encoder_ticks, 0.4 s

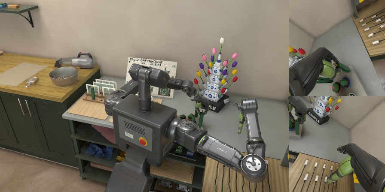R joints 89 105 -61 127 -88 79 -156, 333 -419 254, 0 0 -100, 100 0 0, 96, tips 15 -12 123, 21 106 124, 4 106 125, -13 107 122, -28 104 102. L joints 93 7 -90 89 74 -56 32, 463 -156 152, 0 -3 -100, -56 83 -3, 6, tips 16 -32 124, 16 -61 125, 6 -45 63, -10 -43 56, -22 -42 51. Torso joints 366. Base. Camera -782 -531 1065, 71 47 -53, 54 -84 -1
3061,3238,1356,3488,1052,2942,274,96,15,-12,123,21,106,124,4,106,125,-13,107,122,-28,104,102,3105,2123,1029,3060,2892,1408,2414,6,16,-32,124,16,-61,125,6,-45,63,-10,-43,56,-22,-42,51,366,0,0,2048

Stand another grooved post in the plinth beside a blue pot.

3061,3238,1356,3488,1052,2941,274,96,15,-12,123,21,106,124,4,106,125,-13,107,122,-28,104,102,3094,2130,1021,3075,2861,1427,2421,0,16,-45,120,17,-48,120,6,-45,63,-10,-44,56,-22,-42,51,366,0,0,2048
